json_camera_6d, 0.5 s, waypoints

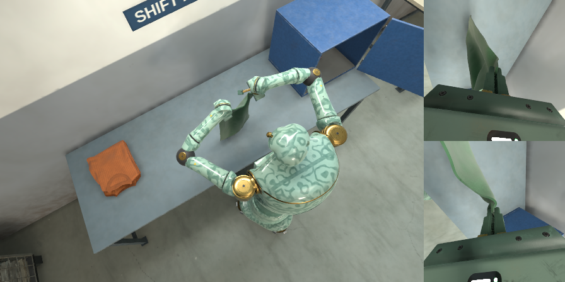R 230 -272 1286, 4 -6 100, -46 -89 -3, 3. L 59 -167 1297, 3 -8 100, -57 -82 -5, 3. Base. Camera 1547, -11 -38 -92
{"right": {"position": [0.230, -0.272, 1.286], "rotation": [-0.886, 0.458, 0.064, -0.461, -0.887, -0.033], "gripper": 0.003}, "left": {"position": [0.059, -0.167, 1.297], "rotation": [-0.822, 0.566, 0.069, -0.570, -0.820, -0.054], "gripper": 0.003}, "base": [0.000, 0.000, 0.000]}

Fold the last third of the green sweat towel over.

{"right": {"position": [0.236, -0.265, 1.288], "rotation": [-0.873, 0.479, 0.087, -0.484, -0.874, -0.045], "gripper": 0.000}, "left": {"position": [0.059, -0.168, 1.268], "rotation": [-0.866, 0.500, -0.034, -0.498, -0.866, -0.053], "gripper": 0.000}, "base": [0.000, 0.000, 0.000]}
